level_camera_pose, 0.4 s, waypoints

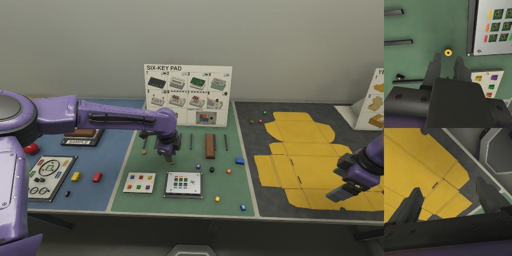R 446 484 198, 0 100 0, -66 0 -75, 94. L -88 576 354, 0 100 0, -29 0 -96, 27. Base. Camera 636, 0 75 66, 100 0 0
R612621299500600500434500425094 L478644338500600500471500404027 B500500500

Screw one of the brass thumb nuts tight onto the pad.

L478656338
